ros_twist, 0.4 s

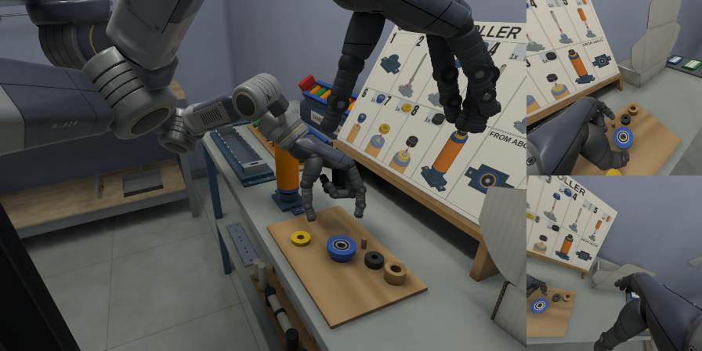R 491 -57 307, 0 0 -100, 100 0 0, 96, tips 15 -12 123, 21 106 124, 4 106 125, -13 107 122, -28 104 102. L 472 100 90, 3 -48 -88, -100 -5 0, 42, tips 15 -7 124, 16 -86 126, 6 -44 74, -10 -40 66, -21 -39 59. Base. Camera 379 -351 412, -4 88 -48, 100 1 -7

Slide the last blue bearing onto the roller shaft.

right_twist: {linear: {x: 0.000, y: 0.000, z: 0.000}, angular: {x: 0.00, y: 0.00, z: 0.00}}
right_gripper: {position: 0.096}
right_thumb: {thumb_x: 0.000, thumb_y: 0.000, thumb_z: 0.000}
right_index: {index_x: 0.000, index_y: 0.000, index_z: 0.000}
right_middle: {middle_x: 0.000, middle_y: 0.000, middle_z: 0.000}
right_ring: {ring_x: 0.000, ring_y: 0.000, ring_z: 0.000}
right_little: {little_x: 0.000, little_y: 0.000, little_z: 0.000}
left_twist: {linear: {x: 0.006, y: -0.014, z: -0.026}, angular: {x: 0.00, y: 0.01, z: 0.71}}
left_gripper: {position: 0.041}
left_thumb: {thumb_x: 0.000, thumb_y: 0.000, thumb_z: 0.000}
left_index: {index_x: -0.002, index_y: 0.002, index_z: 0.000}
left_middle: {middle_x: 0.000, middle_y: 0.000, middle_z: 0.000}
left_ring: {ring_x: 0.000, ring_y: 0.000, ring_z: 0.000}
left_little: {little_x: 0.000, little_y: 0.000, little_z: 0.000}
cmd_vel: {linear: {x: 0.000, y: 0.000}, angular: {z: 0.000}}
